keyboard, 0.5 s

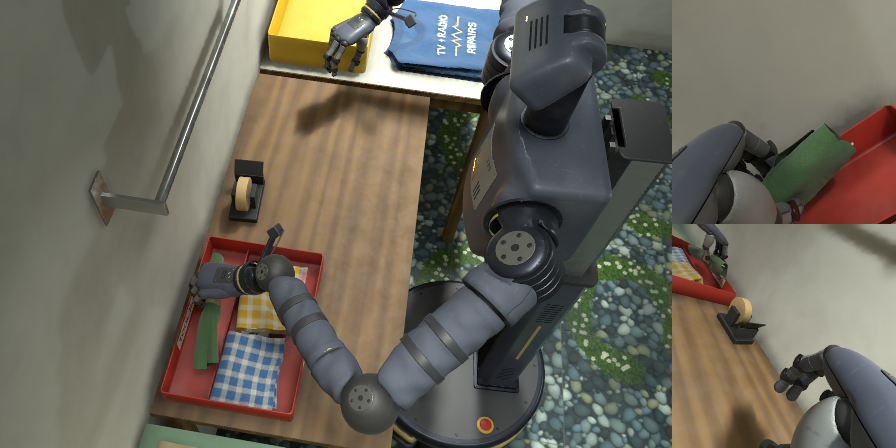R 54 1158 1218, -23 94 -27, -78 -34 -52, 46, tips 15 16 124, 24 78 126, 6 78 125, -10 40 66, -21 39 59. L -217 1234 631, -21 97 9, 96 23 -17, 14, tips 16 -32 124, 21 -60 125, 4 -62 125, -12 -57 122, -28 -59 109. Base. Camera 2099, 3 84 54, 100 -3 0

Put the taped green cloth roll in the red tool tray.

L> f5 x13
